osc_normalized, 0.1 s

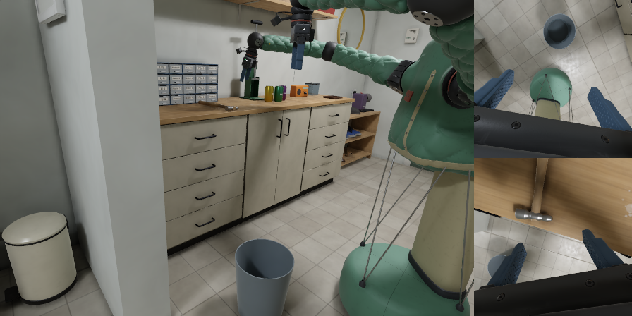R 835 -532 1044, 24 -12 -96, -26 -96 6, 84. L 630 117 1129, 0 0 -100, 0 -100 0, 110. Camera 756 1096 1132, 6 -94 -33, -100 -8 4

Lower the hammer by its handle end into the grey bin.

[0.129, -0.054, -0.034, -0.002, -0.060, -0.055, -0.42, 0.000, -0.001, 0.000, 0.000, 0.000, 0.000, -1.00]
